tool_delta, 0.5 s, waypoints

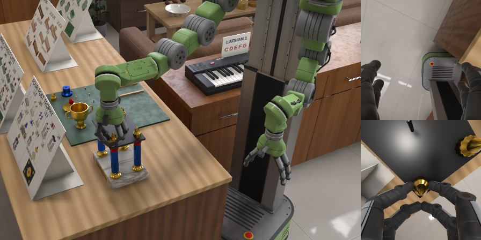R -199 981 1246, 0 100 0, 98 0 -20, 20, tips 18 -17 146, 18 19 146, -18 6 142, -18 -6 142. L 346 1048 1196, 0 100 0, -78 0 63, 126, tips 18 74 147, 18 -74 147, -18 -74 147, -18 74 147. Base. Camera 1956, 2 58 82, 100 -4 0

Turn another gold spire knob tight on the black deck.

R509484500500499628485t500513495i500480492m500493497r500507497 L500500500 B500500500
